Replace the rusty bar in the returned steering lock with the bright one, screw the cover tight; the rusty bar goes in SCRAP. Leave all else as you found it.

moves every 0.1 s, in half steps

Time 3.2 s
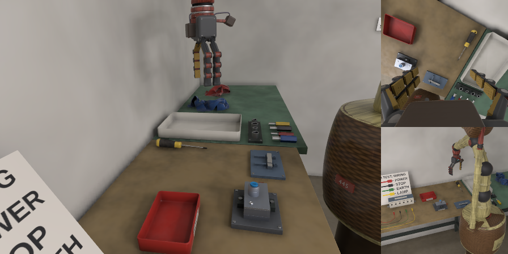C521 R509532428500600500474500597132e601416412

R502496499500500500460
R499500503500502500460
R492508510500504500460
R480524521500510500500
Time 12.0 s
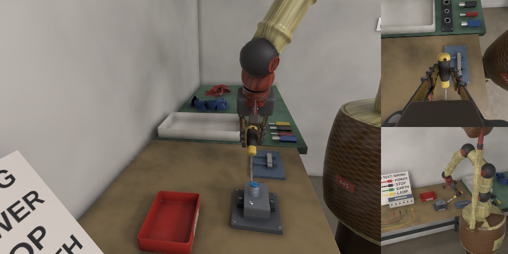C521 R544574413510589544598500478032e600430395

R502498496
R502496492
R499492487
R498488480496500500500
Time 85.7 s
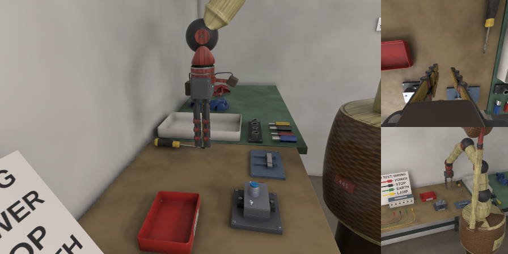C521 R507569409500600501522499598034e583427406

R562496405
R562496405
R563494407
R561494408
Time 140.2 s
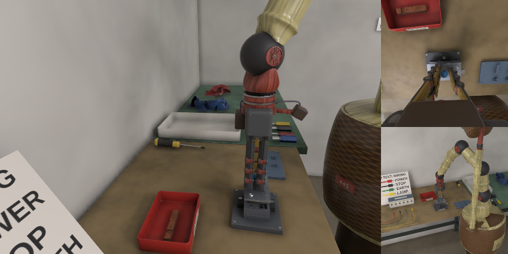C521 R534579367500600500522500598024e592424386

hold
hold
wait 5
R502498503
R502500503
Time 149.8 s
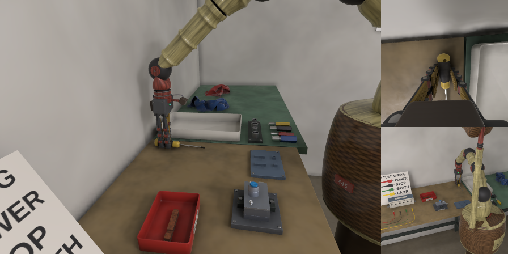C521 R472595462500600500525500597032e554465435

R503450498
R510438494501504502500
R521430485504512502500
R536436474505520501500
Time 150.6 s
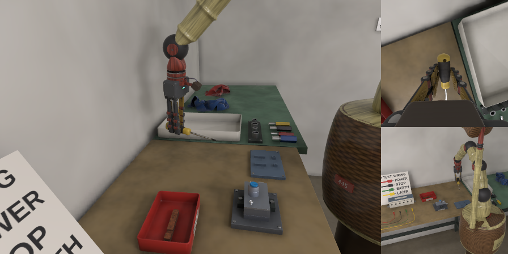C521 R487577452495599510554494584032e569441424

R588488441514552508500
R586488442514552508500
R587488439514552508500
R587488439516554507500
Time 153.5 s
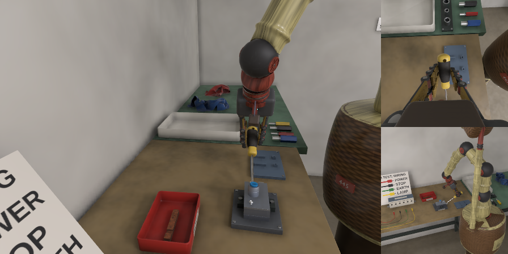C521 R544574413510589544598500478032e597428394

R497492488498500501500
R495484484495500503500
R495474480488500503500
R495464475480500505500
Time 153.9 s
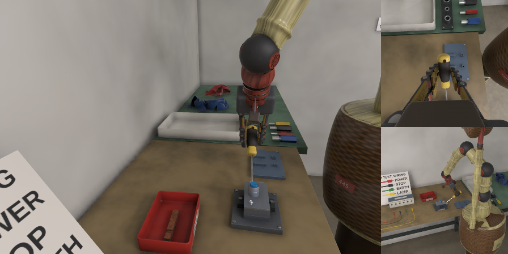C521 R543573411509590543598500479032e599426394

R496458470474500506500
R494454466471500506500
R492456463471502506500
R491458461469502507500
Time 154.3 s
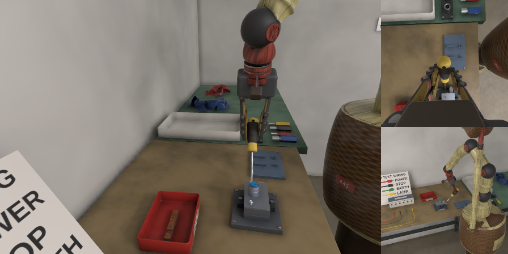C521 R541563403505597524598500479031e607419397

R493460460467500508500
R492462458466500509500
R493468457467502508500
R493474457466500506500
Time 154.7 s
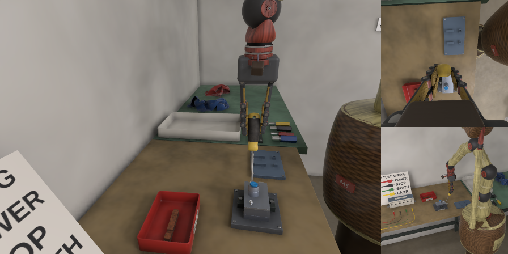C521 R540556394500600502598500478031e614414400

R492478463471500506500
R492484470475500505500
R497490479484500505500
R500494488488500503500
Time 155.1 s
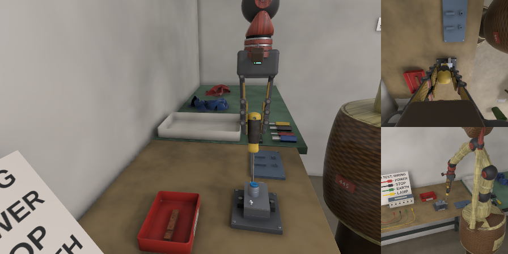C521 R538553388497599486598500479031e616414402

R501494495
hold
R502496499497500502500
hold
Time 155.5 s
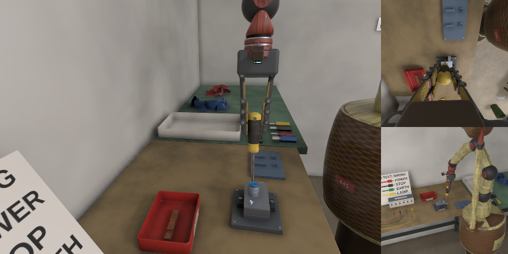C521 R538553387497599484598500479031e617414402

hold
R502490499500500500500
R501484497504500500500
R501474495509492499500
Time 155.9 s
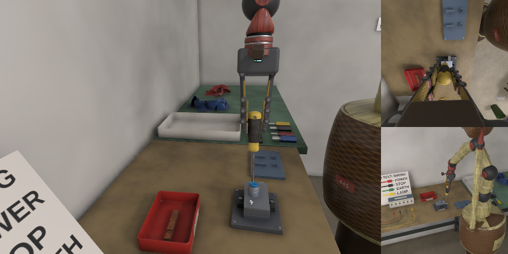C521 R538552387497599485598500479031e617413402

R501470495513478499500
R499470494514450501500
R499476494510426501500
R499480494505406501500
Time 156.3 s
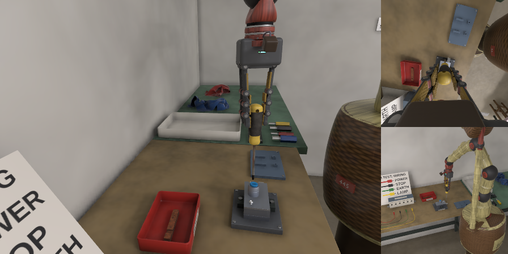C521 R537546385499600493599501512031e619412400

R500482496504396502500
R502484496505392504500
R501484495505392504500
R501484495504392502500
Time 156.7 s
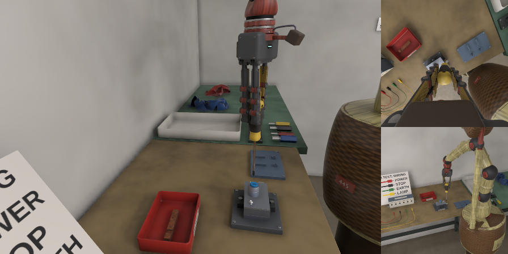C521 R537544384500600497569502572031e619411399

R500486493504392502500
R499490491503390501500
R501492490503390501500
R502494487500390500500
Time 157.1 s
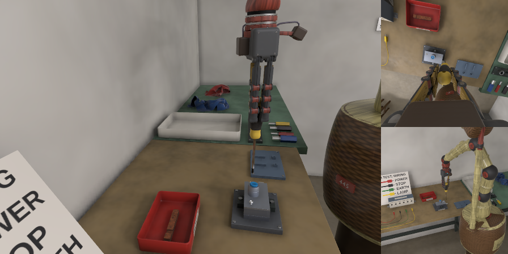C521 R537542382500600500486500599031e620411398

R505496485498390501500
R505498485500392500500
R503498486500392500500
R502498487500390500500
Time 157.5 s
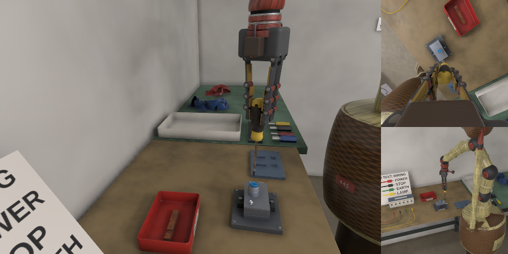C521 R538542378500600500426500567031e620411397

R503498489498390501500
R504498491500390500500
R502498496500390500500
R502500499499390498500
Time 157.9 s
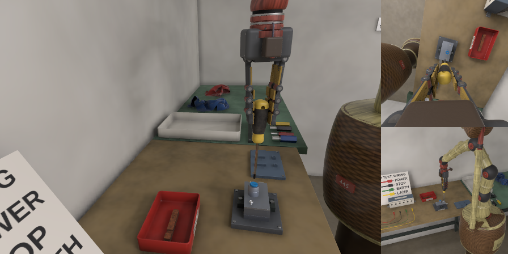C521 R538542376500600500402500482031e619411396

R501500502499392498500
R501500502500392500500
R502500503498392501500
R502500503498394501500
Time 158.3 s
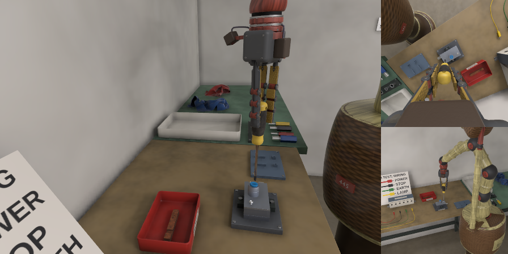C521 R538543376500600500444500417031e619411396

R502500503500404500500e496506500
R501500502500428500500
R503498501500452500500
R501496502500476500500
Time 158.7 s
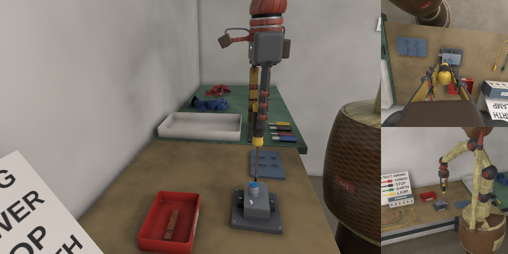C521 R538544376500600500495500400031e619411396

R502496503500492500500
hold
hold
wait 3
R492498507
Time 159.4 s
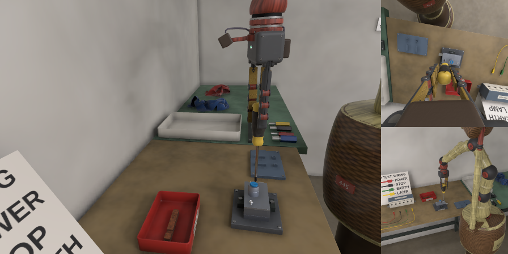C521 R538543376500600500499500400031e619411396

R483498510
R485500509
R496504505
R502508503
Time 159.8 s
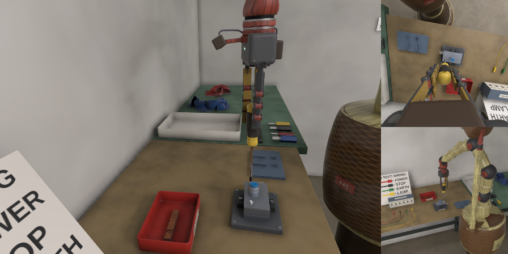C521 R535544377500600500499500400031e616412396

R504510502501506502500
R503508501501548502500
R503506501501592502500
R503506501498616501500
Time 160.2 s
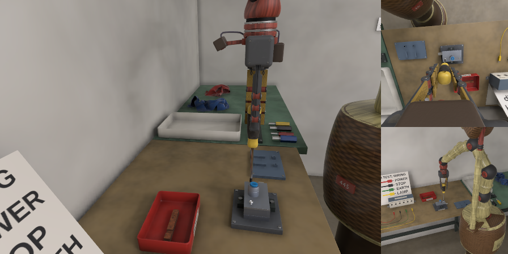C521 R535545377500600501466501406031e615412396

R503506501498620501500
R502506499499620503500
R503506498499620503500
R502506499499620503500
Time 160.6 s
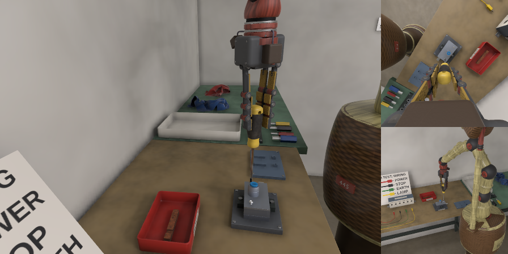C521 R535545376500600501406501465031e615412395

R502506499499612503500
R501506502498572501500
R502506503497528502500
R502506503
